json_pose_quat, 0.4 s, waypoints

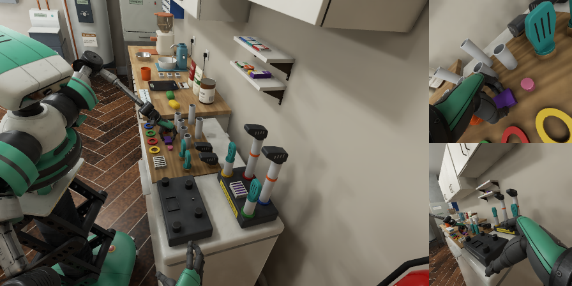R 515 -286 179, -35 82 -45, 71 55 45, 96, tips 15 -12 123, 21 106 124, 4 106 125, -13 107 122, -28 104 102. L 361 476 30, 0 0 -100, -94 -35 0, 34, tips 15 -23 124, 24 -72 125, 6 -72 125, -10 -40 60, -21 -40 54. Base. Camera 551 -626 857, 6 80 -60, 99 2 12
{"right": {"position": [0.515, -0.286, 0.179], "rotation": [0.349, -0.269, -0.807, -0.394], "gripper": 0.096, "thumb": [0.015, -0.012, 0.123], "index": [0.021, 0.106, 0.124], "middle": [0.004, 0.106, 0.125], "ring": [-0.013, 0.107, 0.122], "little": [-0.028, 0.104, 0.102]}, "left": {"position": [0.361, 0.476, 0.030], "rotation": [0.001, -0.821, 0.571, 0.000], "gripper": 0.034, "thumb": [0.015, -0.023, 0.124], "index": [0.024, -0.072, 0.125], "middle": [0.006, -0.072, 0.125], "ring": [-0.010, -0.040, 0.060], "little": [-0.021, -0.040, 0.054]}, "base": [0.000, 0.000, 0.000]}

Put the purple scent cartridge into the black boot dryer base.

{"left": {"position": [0.365, 0.456, 0.067], "gripper": 0.019, "thumb": [0.017, -0.041, 0.119], "index": [0.023, -0.062, 0.123], "middle": [0.006, -0.063, 0.122], "ring": [-0.010, -0.041, 0.057], "little": [-0.021, -0.041, 0.052]}}
